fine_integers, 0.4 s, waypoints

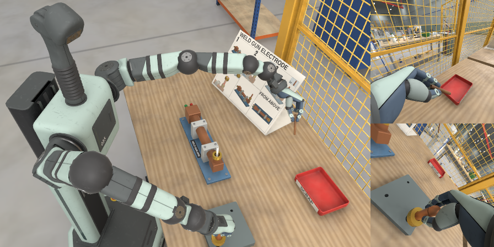R 572 -215 966, -1 -1 -100, 86 51 -2, 12, tips 12 25 104, 20 50 105, 5 48 105, -9 35 48. L 770 222 1071, 17 -68 -71, -97 -25 1, 0, tips 12 -33 105, 21 -46 106, 5 -41 105, -8 -35 52. Base. Camera 580 -648 1909, -17 66 -73, 97 23 -2
57194,-21481,96573,-15533,-27231,221,1158,1216,2473,10404,2025,5017,10520,533,4766,10468,-886,3483,4773,77048,22155,107129,20107,-15463,8179,0,1235,-3255,10467,2089,-4618,10596,531,-4116,10472,-818,-3474,5189,0,0,0

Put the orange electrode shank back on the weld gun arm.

56522,-18023,101386,-15538,-27216,30,24,1365,3927,9943,1831,4057,10168,501,4208,10182,-886,3583,4673,77031,22164,107178,20102,-15455,8189,0,1459,-3776,10313,1948,-4129,10431,523,-4041,10436,-817,-3426,5223,-9,-6,-1
